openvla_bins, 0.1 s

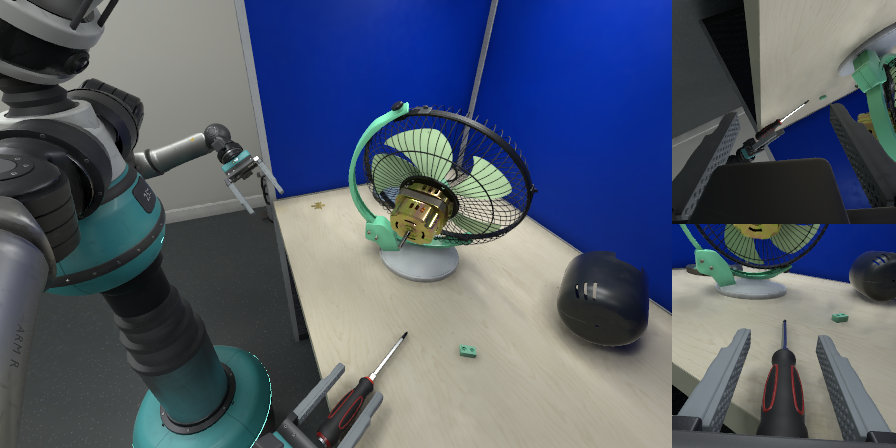R 30 241 459, 64 -43 64, 77 36 -52, 58. L -183 -62 801, 61 77 -19, 79 -61 9, 80. Camera 507, -3 -81 -58

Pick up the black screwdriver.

129 132 131 128 128 128 184 128 128 128 128 128 128 255
